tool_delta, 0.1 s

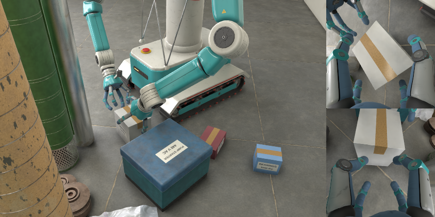R -187 744 984, 31 65 -69, -93 37 -6, 66, tips 0 -40 123, 40 0 123, 0 40 123, -40 0 123. L -106 711 870, -34 79 51, 84 1 55, 126, tips 0 71 123, 70 0 123, 0 -71 124, -70 0 124. Camera 840, 0 61 79, 100 0 0

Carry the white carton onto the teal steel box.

R499499504500500500501t500500500i500500500m500500500r500500500 L498500505500500500489t500496502i493500503m500505502r507500502
